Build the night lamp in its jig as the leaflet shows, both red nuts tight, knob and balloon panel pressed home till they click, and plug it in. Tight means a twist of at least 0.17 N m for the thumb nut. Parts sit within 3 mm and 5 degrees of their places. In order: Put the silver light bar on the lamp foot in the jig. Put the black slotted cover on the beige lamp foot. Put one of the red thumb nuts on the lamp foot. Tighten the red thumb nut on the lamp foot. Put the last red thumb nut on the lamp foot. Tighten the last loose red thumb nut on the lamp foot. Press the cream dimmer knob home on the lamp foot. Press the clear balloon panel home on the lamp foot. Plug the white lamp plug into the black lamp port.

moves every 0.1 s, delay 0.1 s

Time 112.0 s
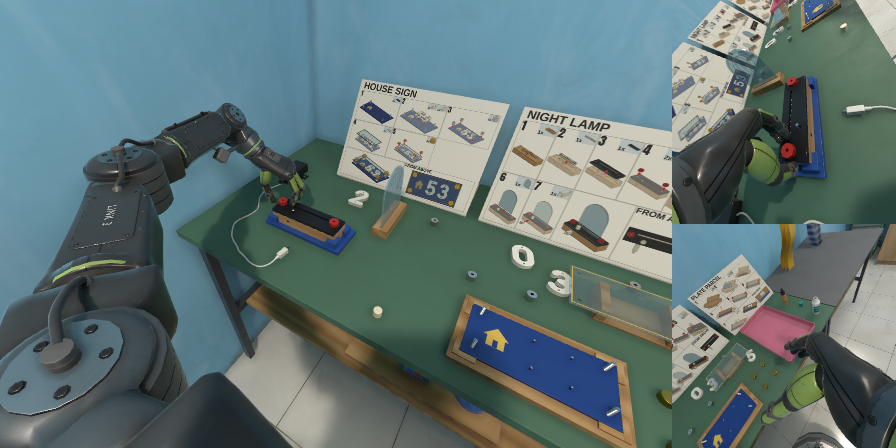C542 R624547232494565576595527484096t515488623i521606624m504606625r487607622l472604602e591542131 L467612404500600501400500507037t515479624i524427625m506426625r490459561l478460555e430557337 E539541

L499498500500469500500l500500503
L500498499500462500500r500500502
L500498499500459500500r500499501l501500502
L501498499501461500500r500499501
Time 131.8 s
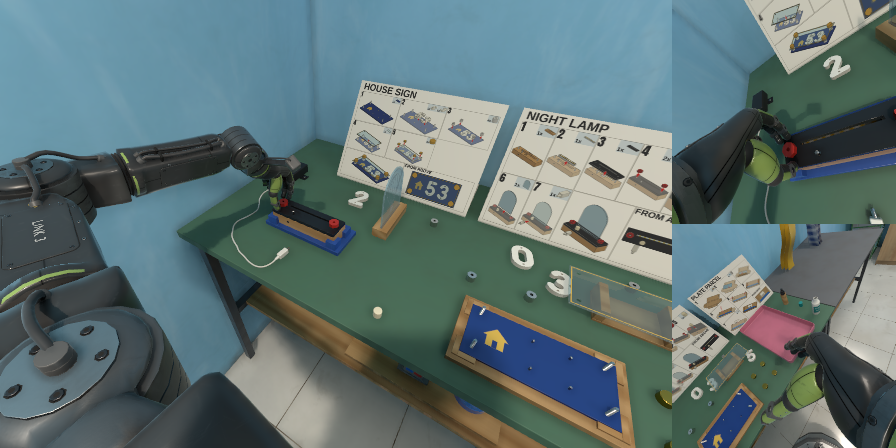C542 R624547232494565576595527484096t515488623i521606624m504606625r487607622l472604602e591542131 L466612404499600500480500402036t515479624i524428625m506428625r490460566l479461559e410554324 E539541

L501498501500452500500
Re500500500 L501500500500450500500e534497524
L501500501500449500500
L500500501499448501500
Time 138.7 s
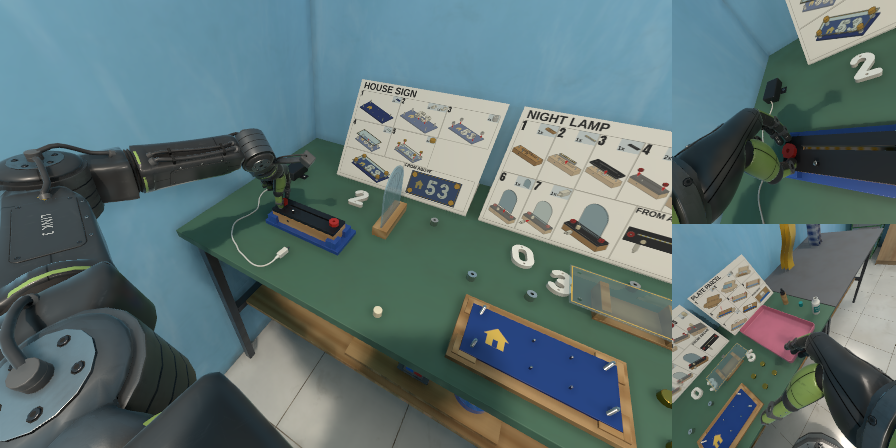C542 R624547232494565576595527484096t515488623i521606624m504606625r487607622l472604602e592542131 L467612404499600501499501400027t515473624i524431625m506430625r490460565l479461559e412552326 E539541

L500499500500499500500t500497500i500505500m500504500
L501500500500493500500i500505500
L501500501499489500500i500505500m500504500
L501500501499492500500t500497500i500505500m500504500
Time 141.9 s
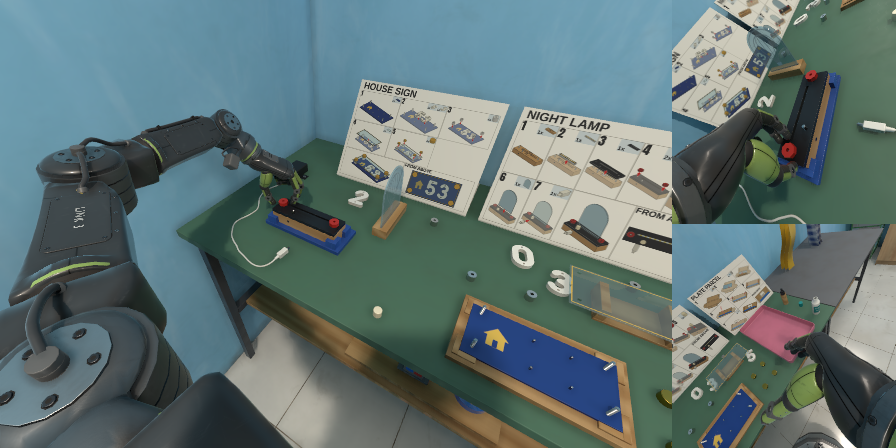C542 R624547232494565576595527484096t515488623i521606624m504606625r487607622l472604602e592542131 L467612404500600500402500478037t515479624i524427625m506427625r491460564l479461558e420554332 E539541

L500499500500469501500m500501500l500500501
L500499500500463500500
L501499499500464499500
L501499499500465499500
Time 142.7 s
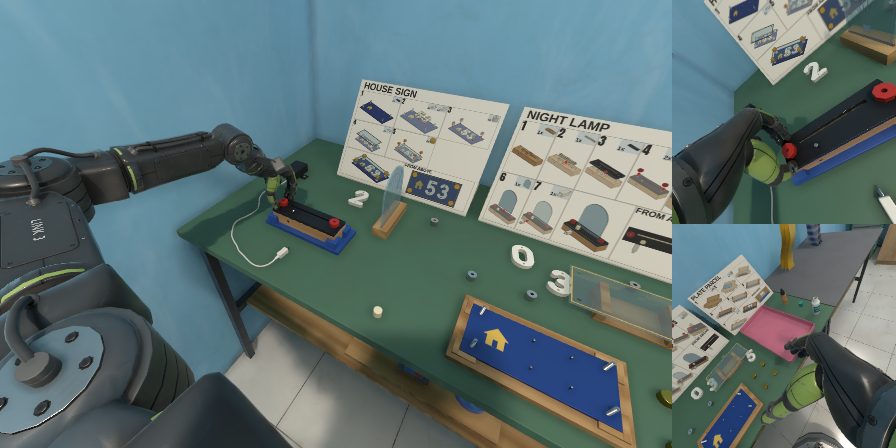C542 R624547232494565576595527484096t515488623i521606624m504606625r487607622l472604602e592542131 L467612404500600500456500410031t515476624i524430625m506429625r491460565l479461559e410553324 E539541

Lt499504501i500498501m500499501r500500501l500500501
Lt499505501r500500501
Lt499507501
hold
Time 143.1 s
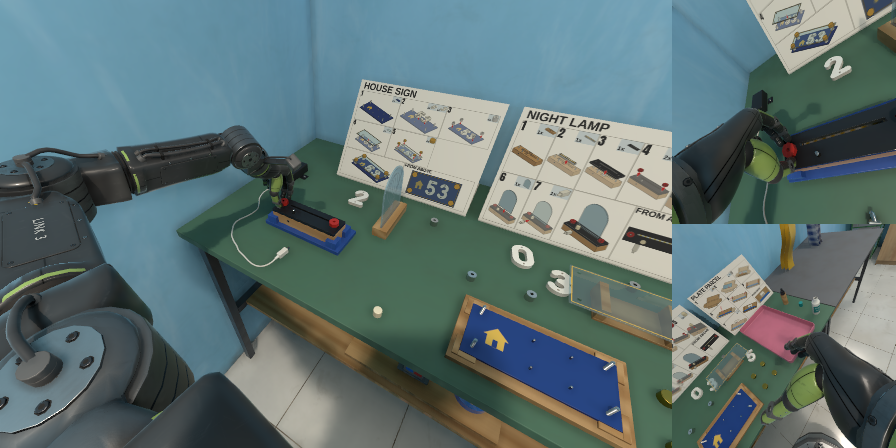C542 R624547232494565576595527484096t515488623i521606624m504606625r487607622l472604602e592542131 L467612404500600500473500404024t516472623i523433625m506433624r490460565l479461559e410553324 E539541

Lt500501500
L501500500
hold
L501500500
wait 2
L501499500500498500500t500495500i500507500m500505500
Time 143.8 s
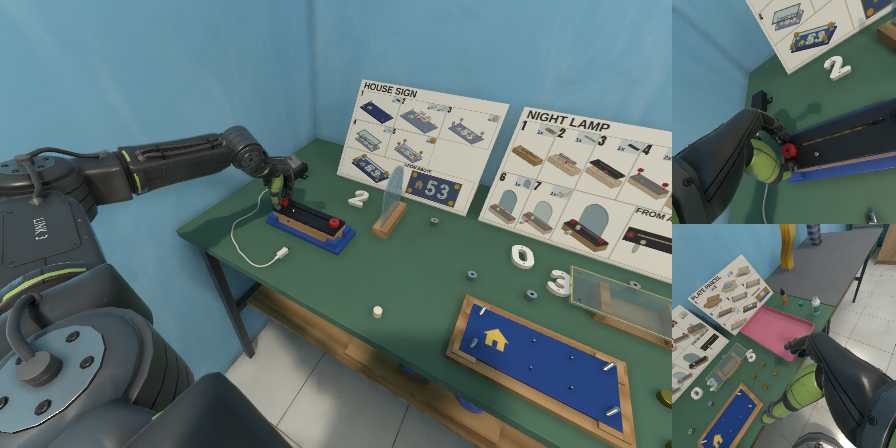C542 R624547232494565576595527484096t515488623i521606624m504606625r487607622l472604602e592542131 L467612404500600500473500404031t515477624i523430626m506431625r490460566l479461560e410553324 E539541

L502499500501496500500
L502499500501496500500i500507499m500505499
Lt500496500i500507499m500505499
Lt500496500i500502500m500505500
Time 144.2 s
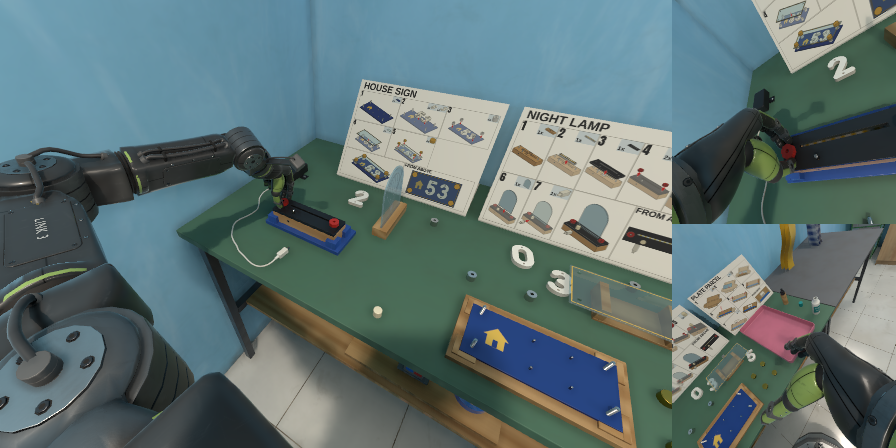C542 R624547232494565576595527484096t515488623i521606624m504606625r487607622l472604602e592542131 L467612404500600501478501403021t515472624i524437626m506436625r490460566l479461560e411553324 E539541

Lt500501500i500501500
Lt500499499i500502499m500499500
Lt501486496i499509497m500504497r500500499l500500499
Lt503473491i498514495m500510495r500500497l501500497
Lt503473490i498514495m500511495
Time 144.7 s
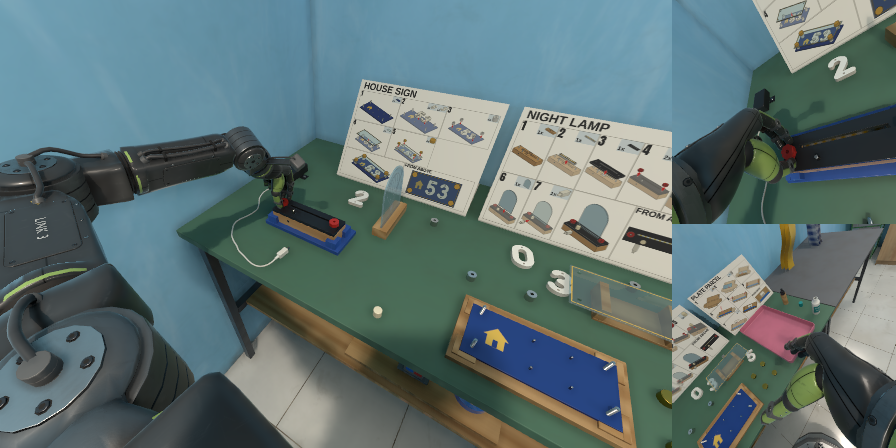C542 R624547232494565576595527484096t515488623i521606624m504606625r487607622l472604602e592542131 L467612404500600501478501403019t515472624i524438625m506438625r490460566l479461560e411553324 E539541

Lt503476492r500500497
L501499500500503500500r500500497l501500497
L501499500500515500500t503476491
L501499500500527500500r500500497
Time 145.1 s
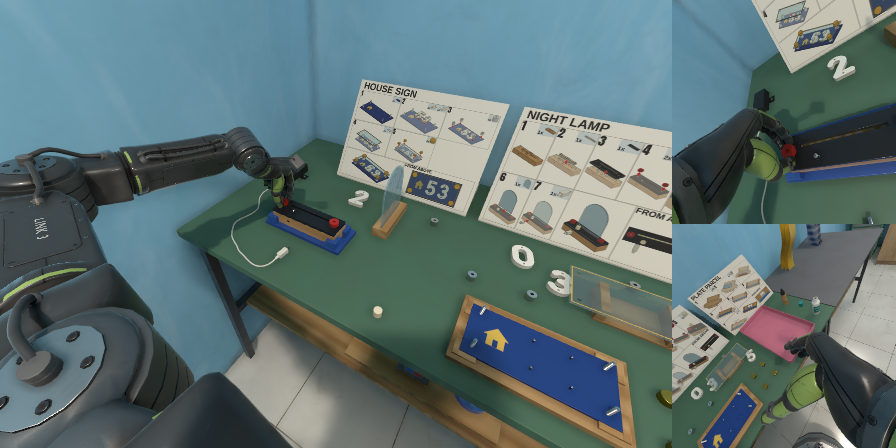C542 R624547232494565576595527484096t515488623i521606624m504606625r487607622l472604602e592542131 L467612404500600501476501403015t515469624i525439625m506439624r490460562l479461556e411553324 E539541

L501499500500533500500t502472488i496516494m499512494r500500497l500500498
L502499500500535500500t500470487i496517493m499513494l500500498
L502499500500535500500t499468486i496519493r500499497
L502499500500528500500l500499499
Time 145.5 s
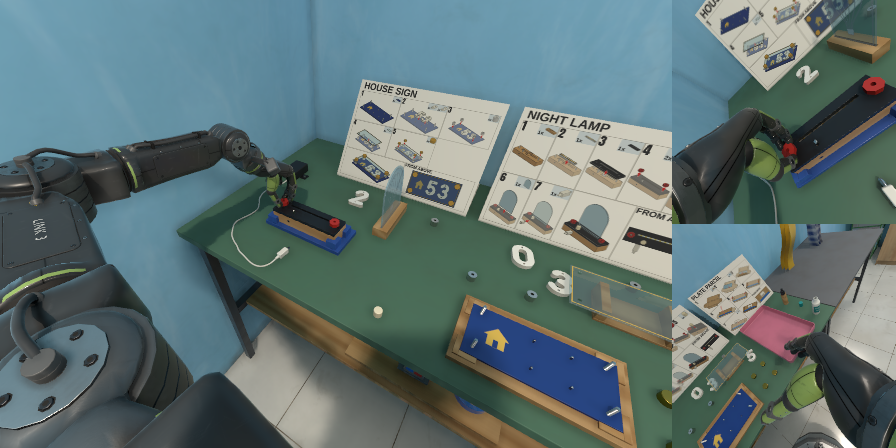C542 R624547232494565576595527484096t515488623i521606624m504606625r487607622l472604602e592542131 L467613404500600500436500423014t520469624i524438625m506441624r490460559l479461553e411553324 E539541

Re500501500 L502499499501515500500t496469486l500499499e506497505
hold
Lt494469486i496519492r499499499l500499499
hold
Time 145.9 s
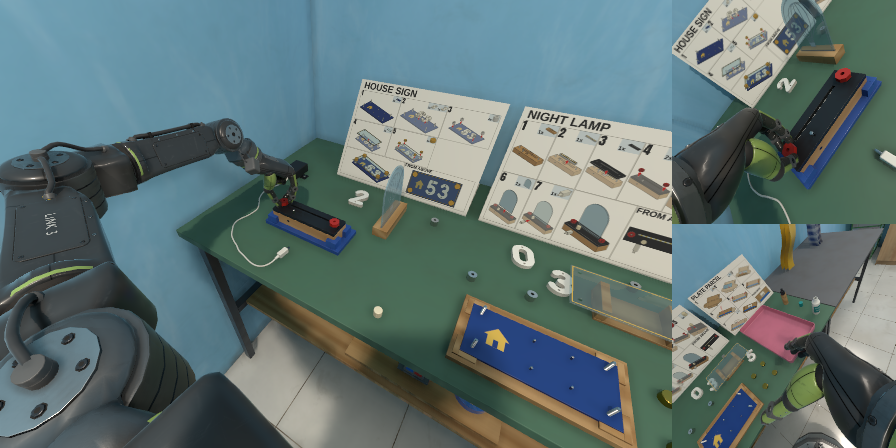C542 R624546232494565576595527484096t515488623i521606624m504606625r487607622l472604602e592542131 L467612404500600501418500442013t521468624i525439626m505442624r490459557l479460552e413552326 E539541

L502499499500508500500
L502499499500523501500t492469486r500498499l500499499
L502499499500527500500
L502499499500516500500
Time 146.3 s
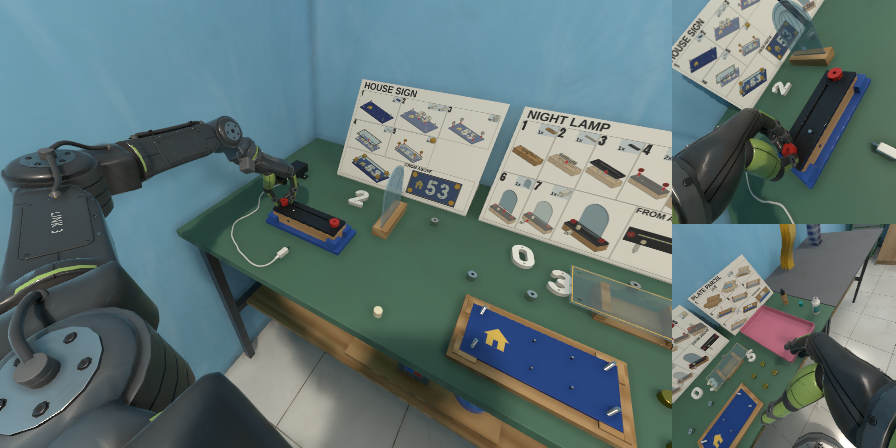C542 R624546232494565576595527484096t515488623i521606624m504606625r487607622l472604602e592542131 L467612404500600500411500455014t522468624i524438626m505442624r490458556l478459551e416553329 E539541

Lt490469486
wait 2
Lt495482494i499511496m500506497
Lt499498500i500501500m500501500
Lt500502500i500498500m500498500
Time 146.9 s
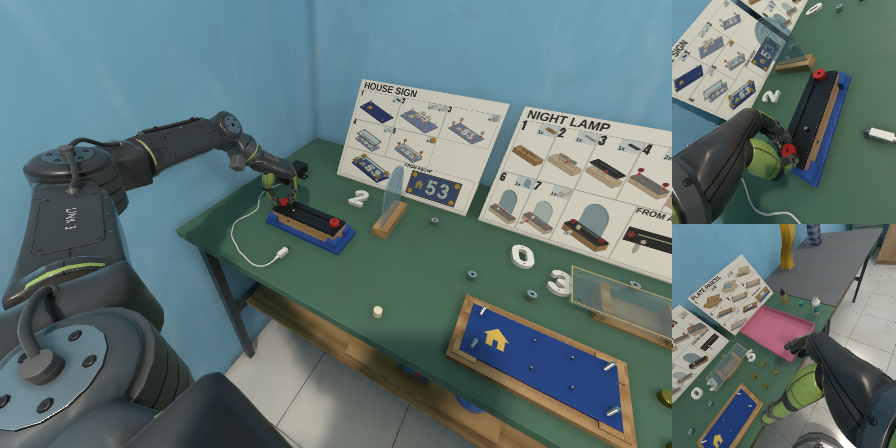C542 R624546232494565576595527484096t515488623i521606624m504606625r487607622l472604602e592542131 L467612404500600500405500467014t522469624i524439625m505441624r490457556l478458551e418553330 E539541

Lt499504500i499496500m500496500
L501499500t497508499i500490499m500490500r500501502l500501501
Lt494509500m501487501r500502504l500501503
Lt494506500i500494500m501491501r500503505l501502506
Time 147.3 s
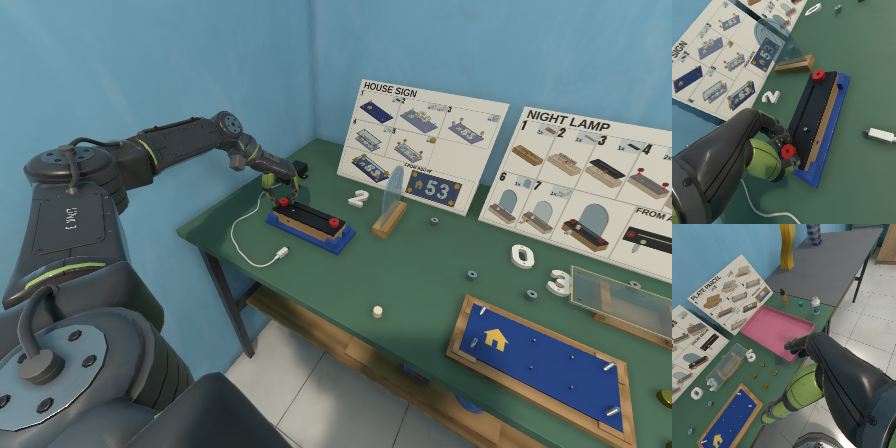C542 R624547232494565576595527484096t515488623i521606624m504606625r487607622l472604602e592542131 L467612404500600500405500468023t522473624i523434625m505437624r490457556l478459551e418553331 E539541

Lt496502501r500501506l500500504
Ll500500502
Lt499499500r500500502l500500502
Lr500500502
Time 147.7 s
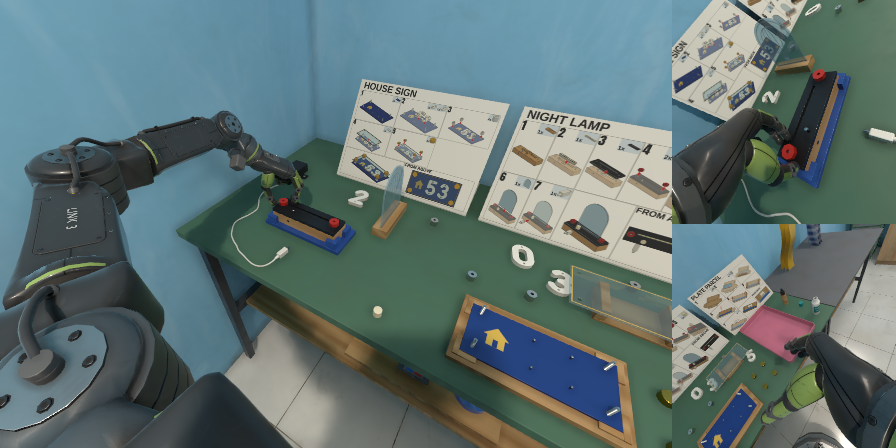C542 R624547232494565576595527484096t515488623i521606624m504606625r487607622l472604602e592542131 L467612404500600500405500468036t516479624i523428625m506428625r490459562l478460556e418553331 E539541

Lr500500502
Lr500500502l500500502
L500494500r500500502
L501484499
L501476499l501500501
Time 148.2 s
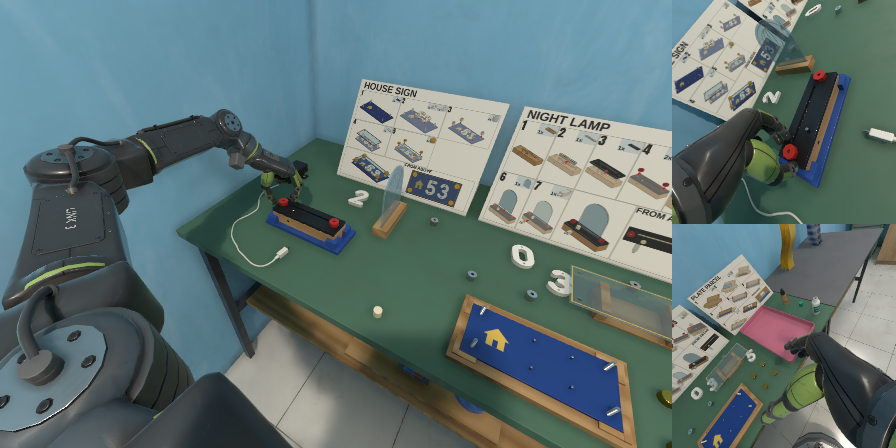C542 R624547232494565576595527484096t515488623i521606624m504606625r487607622l472604602e592542131 L467610404500600500405500468035t516478624i523428625m506428625r490459565l478460559e418553331 E539541

L501474499
L502478500l501501501
L501488500
hold
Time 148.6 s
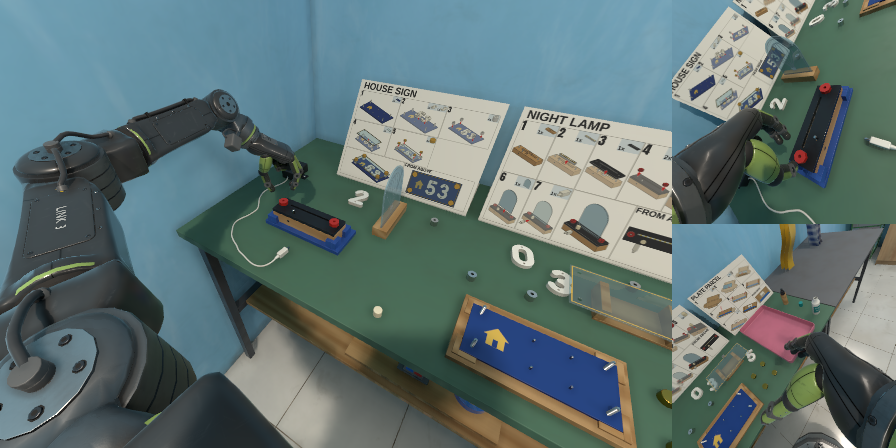C542 R624547232494565576595527484096t515488623i521606624m504606625r487607622l472604602e592542131 L468601404500600501405500468035t516478624i523428625m506428625r490459566l479461560e418551330 E539541

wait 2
Lt499501500i500499500
Lt499507502i499491502m500509495
Lt499519502i496479502m499519481
Lt500528500i495472500m500527463
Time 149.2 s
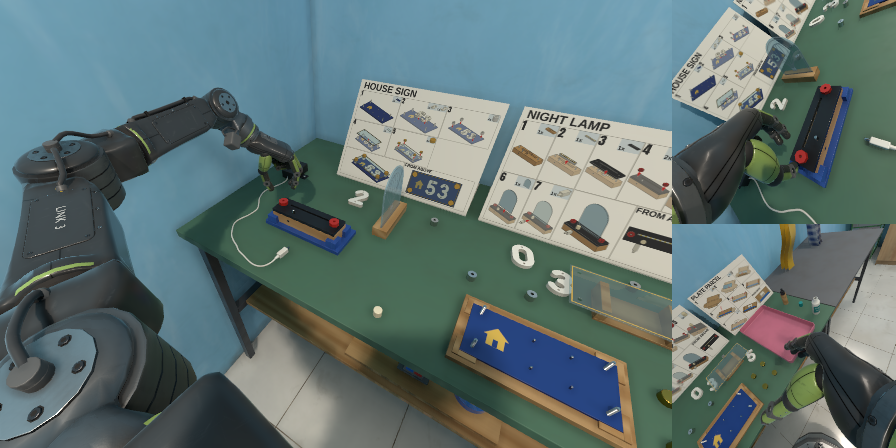C542 R624547232494565576595527484096t515488623i521606624m504606625r487607622l472604602e592542131 L468601404500600500405500468037t515480625i523426626m506430624r490459566l479461560e418551330 E539541

Lt501527497i495476496m501519456
Li495486496m501508470
Lt500508498
Lm500500496
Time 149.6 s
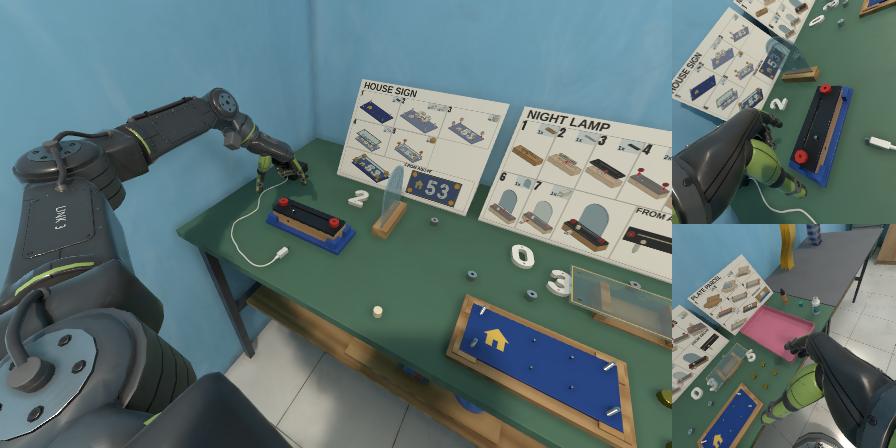C542 R624547232494565576595527484096t515488623i521606624m504606625r487607622l472604602e592542131 L468601404500600500405500468070t515511623i516396624m506456577r490459566l479461560e418551330 E539541

hold
hold
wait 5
L509499490497499499500t500491501i500516502
L519499478493498498500t500489501i500518502
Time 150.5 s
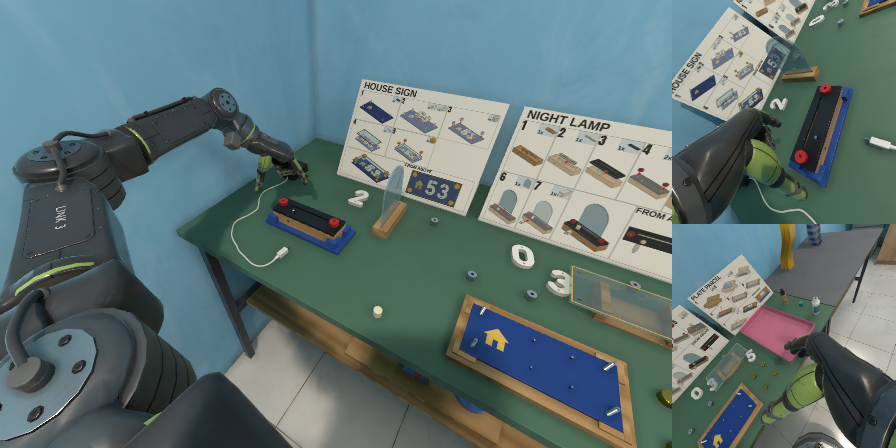C542 R624547232494565576595527484096t515488623i521606624m504606625r487607622l472604602e592542131 L468601404500600500405500468072t515512623i515395624m506456575r490459566l479461560e418551330 E539541

L525499470491498497500t500485501i500516501
L528499465490497496500t500487500i500512500
L530499463489497496500t500487500i500512500
L530500463488497496500t500487500i500512500
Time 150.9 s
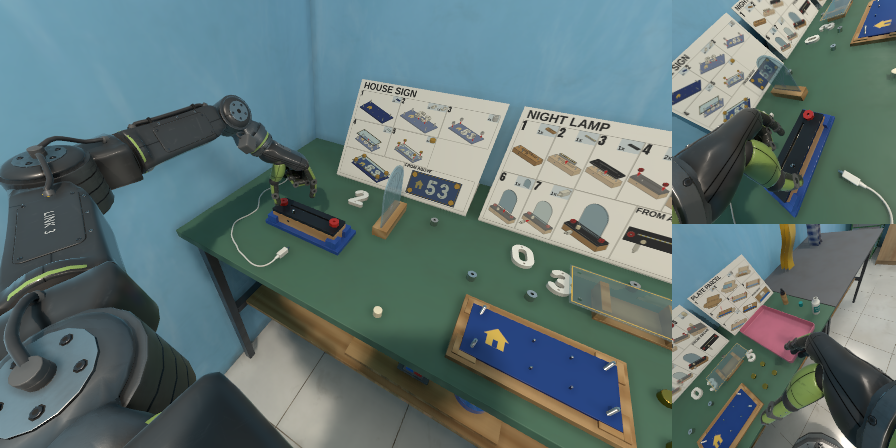C542 R624547232494565576595527484096t515488623i521606624m504606625r487607622l472604602e592542131 L480601389505599486407500464044t515495624i515416625m506456575r490459566l479461560e414551328 E539541

L530500463488497495500t500488500i500512500
L529500463489497495500t500489500i500505500
L529501463489496496500t500491500i500505500
L530502463488496495500t500499500i500505499e499498500
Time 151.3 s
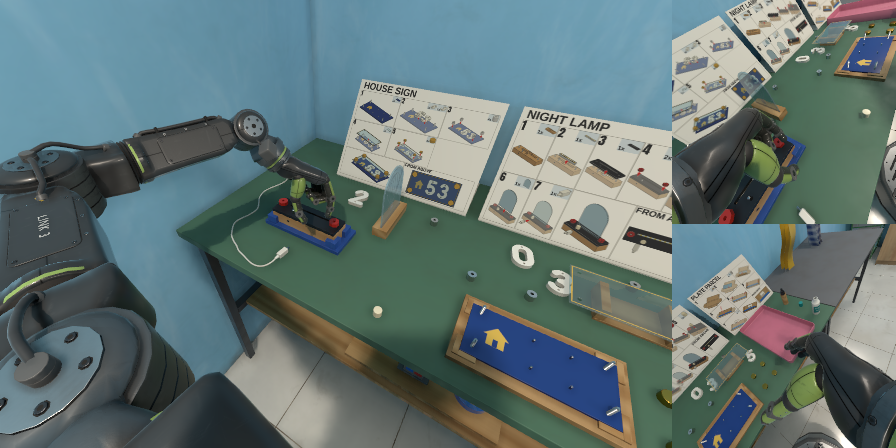C542 R624547232494565576595527484096t515488623i521606624m504606625r487607622l472604602e592542131 L493601373513595470409500460024t515481624i515428626m506456575r490459566l479461560e412552326 E539541

L530505463489497495500t501489498i502517496m500500498r500500498l500500498
L529509464489497495500t500497499i500504499m500500499r500501500l500500499
L528514465489497495500t501485497i501512497m500500498r500500498l500500498
L528517465489497494500t499502501i498491502m500500501r500500501l500500501
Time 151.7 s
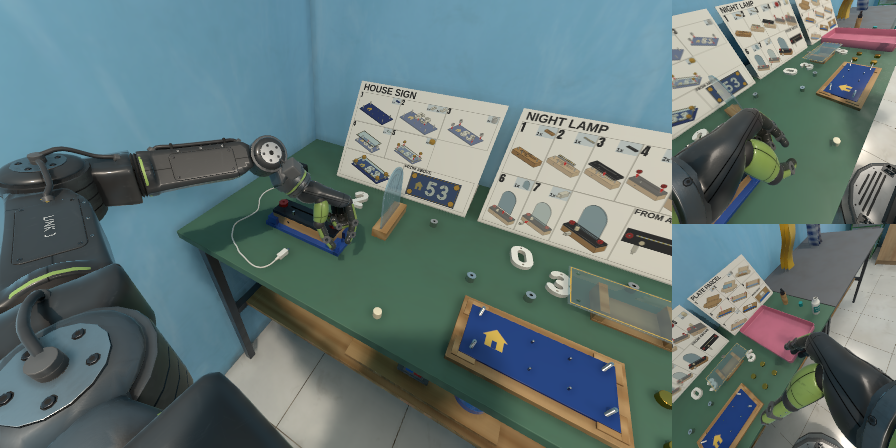C542 R624548232494565576595527484096t515488623i521606624m504606625r487607622l472604602e591542131 L507605356522587456411499455011t515474623i516438623m506456573r490460565l479461559e413553326 E539541

L526519466490497495500i499493502
L522520470492497496500e507503507
L517520476495498497500
L511518483
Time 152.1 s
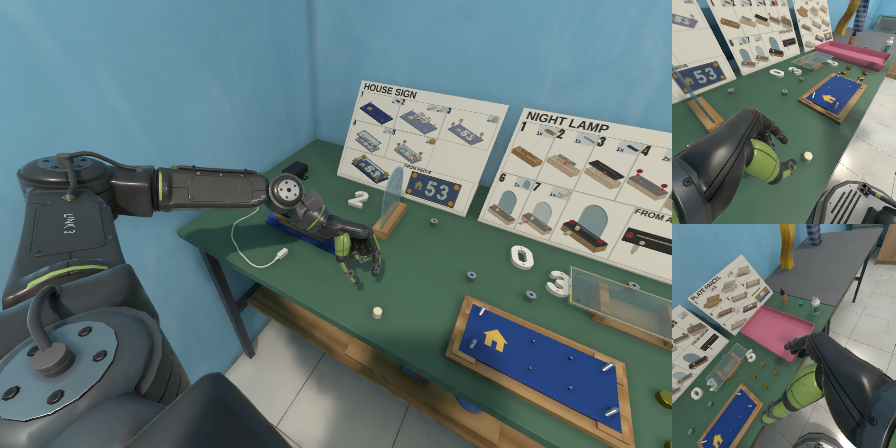C542 R624547232494565576595527484096t515488623i521606624m504606625r487607622l472604602e591542131 L518613342530579446413499451016t515475624i515432625m506456574r490460566l479461559e415555329 E539541

L506512490
hold
hold
hold
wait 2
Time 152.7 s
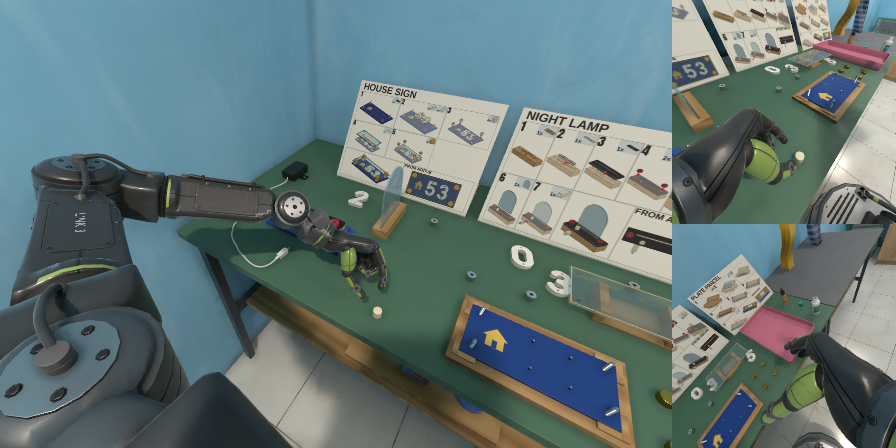C542 R624547232494565576595527484096t515488623i521606624m504606625r487607622l472604602e591542131 L520617338530578445413500451017t514476624i515431626m506456574r490460566l479461559e417556330 E539541

hold
L500500501
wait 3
L502506495
L504513490
L504515489
L504513491
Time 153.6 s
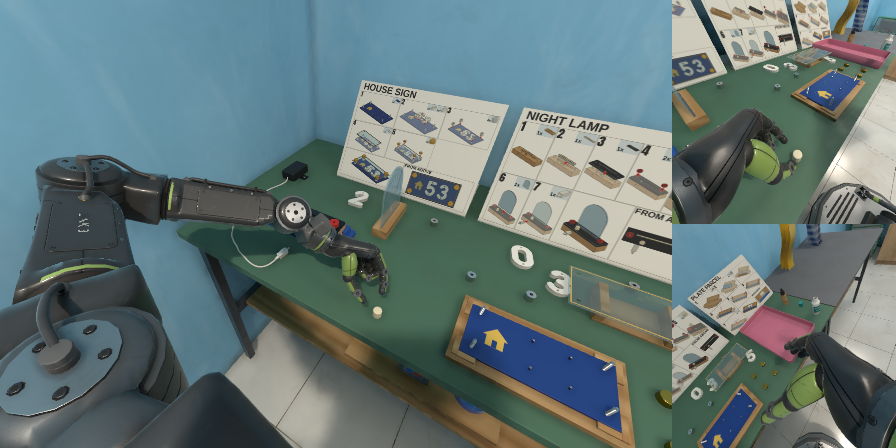C542 R624547232494565576595527484096t515488623i521606624m504606625r487607622l472604602e591542131 L521620336530578445413500451017t514476624i515431626m506456574r490460566l479461559e418557331 E539541

L504511492
L504509493t501494500i500505500
L503505496
Li500506500
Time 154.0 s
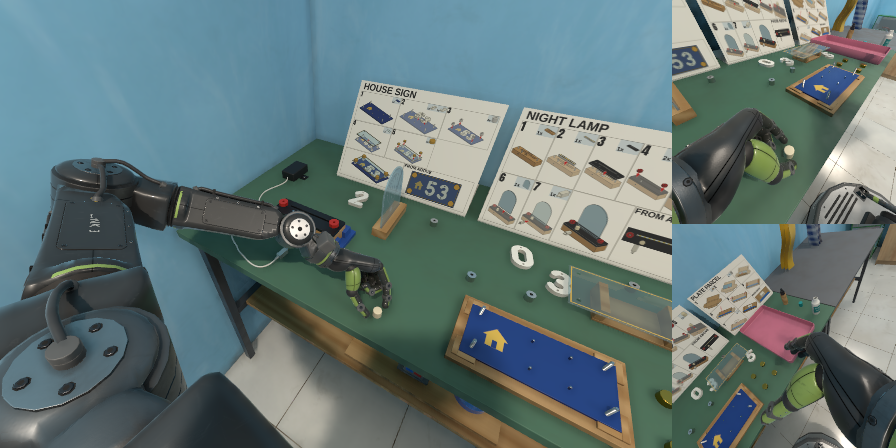C542 R624547232494565576595527484096t515488623i521606624m504606625r487607622l472604602e591542131 L523625332530578445413500451016t515475624i515432626m506456574r490460566l479461559e420558332 E539541

Lt500495500i500506500
Li500506500
Lt500496500i501506500
Lt500497499i501504499
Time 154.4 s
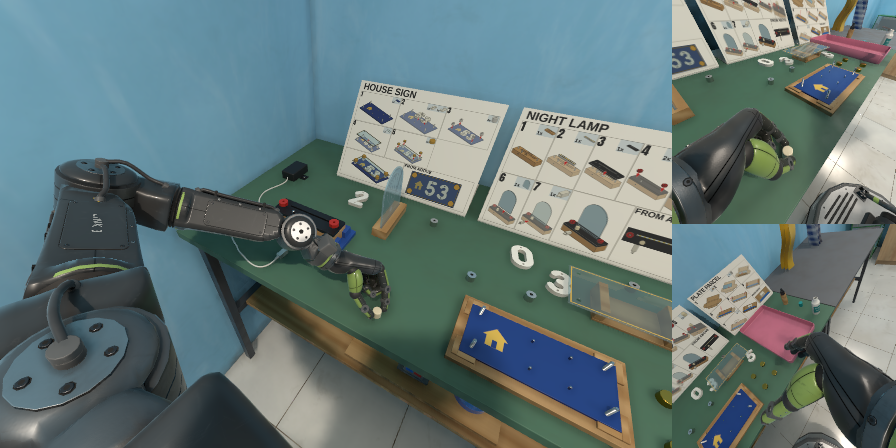C542 R624547232494565576595527484096t515488623i521606624m504606625r487607622l472604602e591542131 L523625332530578445413500451006t515469625i515439626m506456574r490460566l479461559e420558332 E539541

Lt501490497i502510496m500500498r500500498l500500498
Lt501484494i502516493m500500497r500500497l501500497
Lt501483494i502516494
Lt502483494i503516494m500500497r500500497l501499497
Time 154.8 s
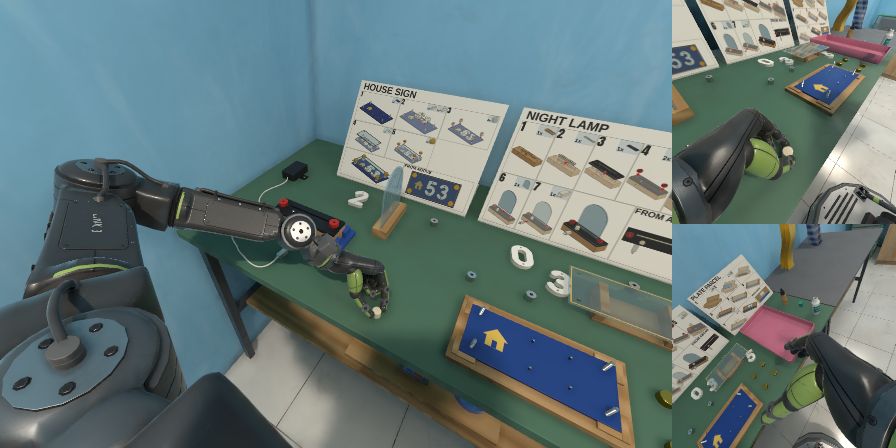C542 R624547232494565576595527484096t515488623i521606624m504606625r487607622l472604602e591542131 L523625332530578445413500451005t515468624i516441625m506456573r490460564l479461558e420558332 E539541

L500497501m500500497r500500497
L499486502m500500497l500500498
L496474505500498500500i502517494m500500497r500500497l500500498
L488468515500494500500
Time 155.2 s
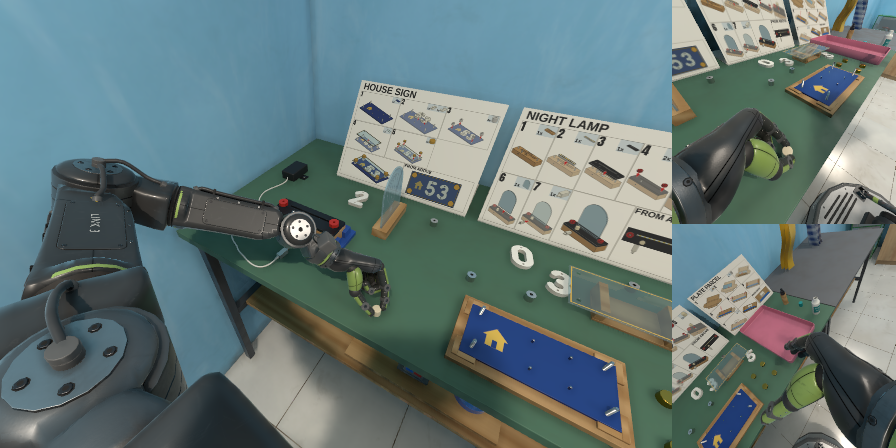C542 R624547232494565576595527484096t515488623i521606624m504606625r487607622l472604602e591542131 L523623332530578445413500451004t515467624i517441625m506456569r490460561l479460555e419557331 E539541

L480467526500489500500m500500497r500499497l500499498
L475469532499487500500
L473472535499487500500
L471477537500486500500m500500497r499499498l500499498
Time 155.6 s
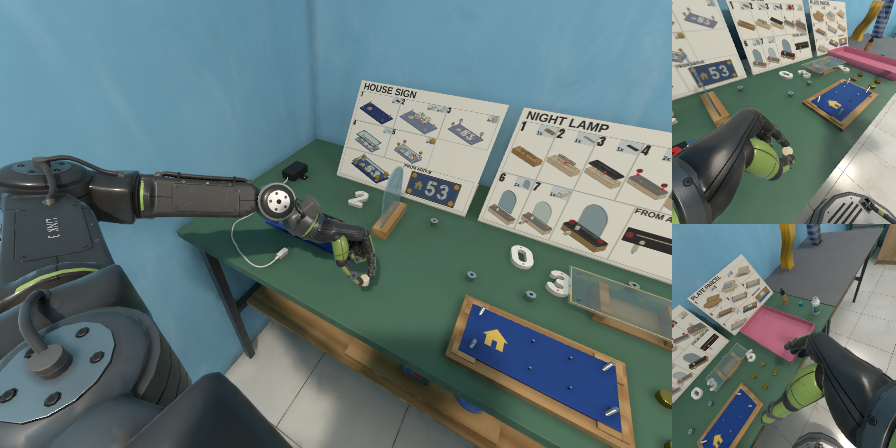C542 R624547232494565576595527485096t515488623i521606624m504606625r487607622l472604602e591542131 L515609342538578450421500439004t515467624i516441625m506456566r490459558l479460553e410554324 E539541

L470483539500486500500
L470490541500486500500e488503486
Re501501500 L469495542500486500500m500499499r500498499e491504489
L469497542500486500500e494503492
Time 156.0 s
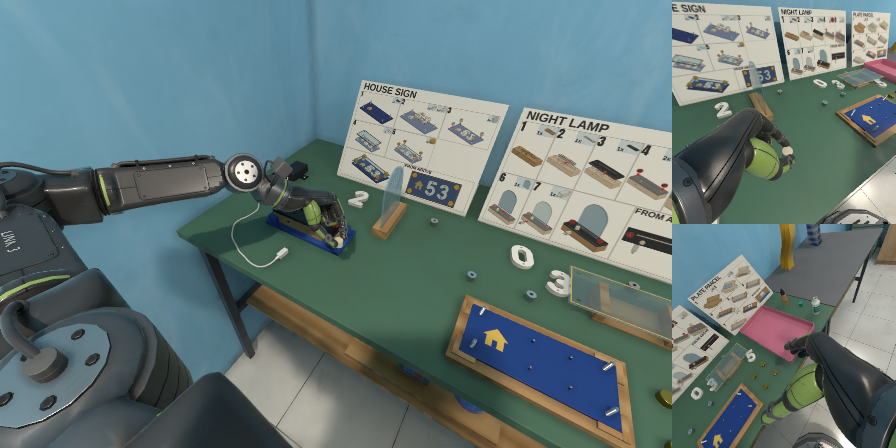C542 R624547232494565576595527484096t515488623i521606624m504606625r487607622l472604602e592542131 L502601360548578459436500423004t515467624i516441625m507456563r490458556l478459551e403553316 E539541

L469499542500486500500
L469502541500486501500
L469500542500486501500
L470500541500486500500
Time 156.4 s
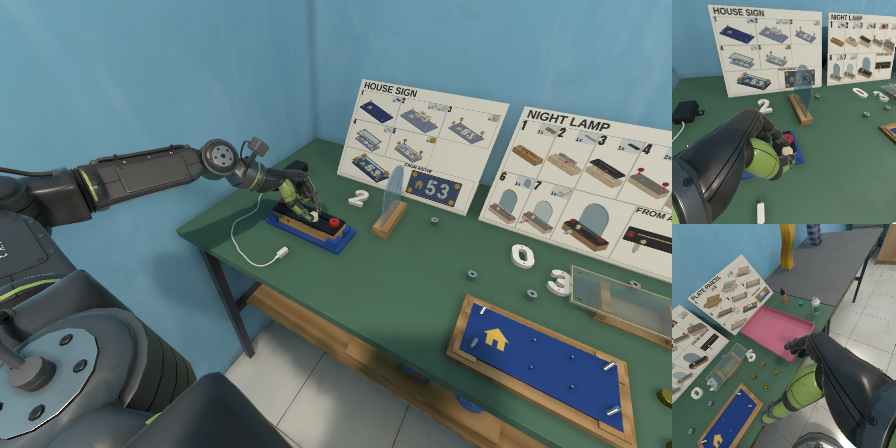C542 R624546232494565576595527485096t515488623i521606624m504606625r487607622l472604602e592542131 L488600378556577470454500411004t515467624i516441626m507455563r490457556l478459551e401554314 E539541

L472503538501487500500
L480512527501491500500
L490520515500495500500
L497514507
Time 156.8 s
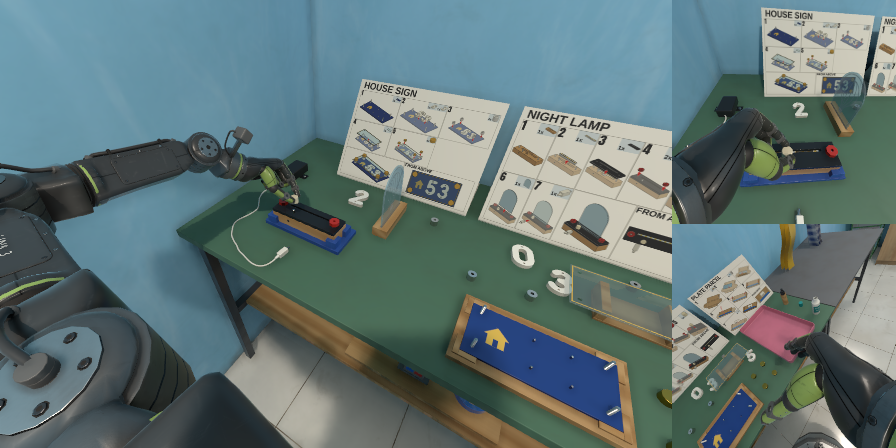C542 R624546232494565576595527484096t515488623i521606624m504606625r487607622l472604602e592542131 L476603394561577481470500405004t515467624i516441626m507455563r490457556l478459551e402554315 E539541

L500505502500499501500
hold
hold
hold
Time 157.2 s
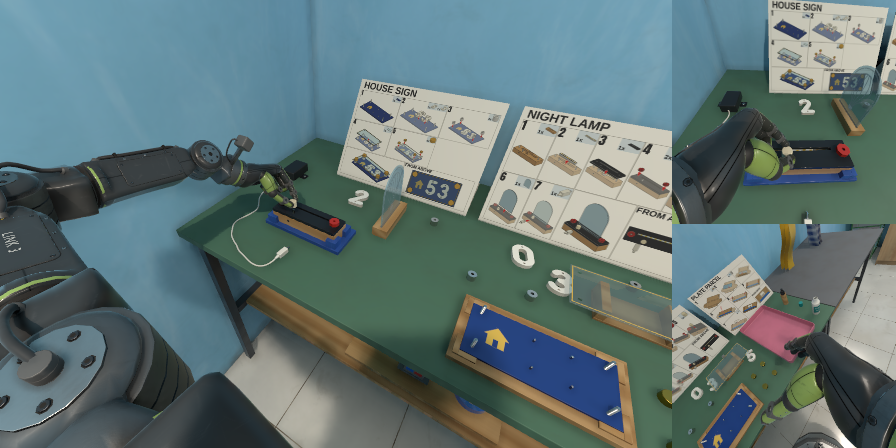C542 R624546232494565576595527484096t515488623i521606624m504606625r487607622l472604602e592542131 L475606396560578482472500404004t515467624i516441626m507455563r490457556l478459551e403554316 E539541

hold
hold
L502499499
hold
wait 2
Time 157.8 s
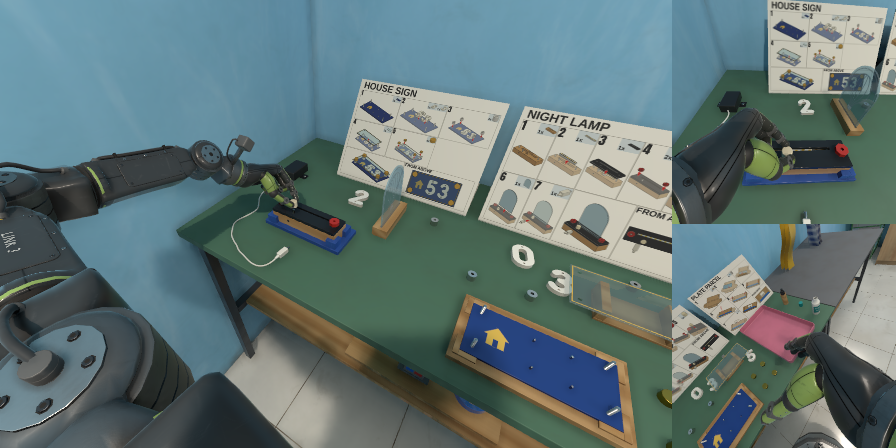C542 R624546232494565576595527484096t515488623i521606624m504606625r487607622l472604602e592542131 L475606395560578482472500404004t515467624i516441626m507455563r490457556l478459551e403554316 E539541

L499504500
L498507500
L499507500
L500505501
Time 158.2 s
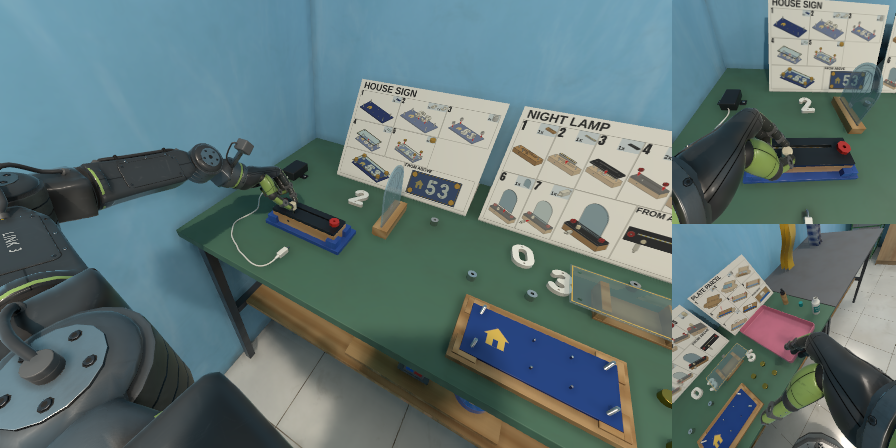C542 R624546232494565576595527484096t515488623i521606624m504606625r487607622l472604602e592542131 L474608395560578482472500404004t515467624i516441626m507455563r490457556l478459551e403554316 E539541

L501505500
L501505500
L501503500500500500500
L501500500
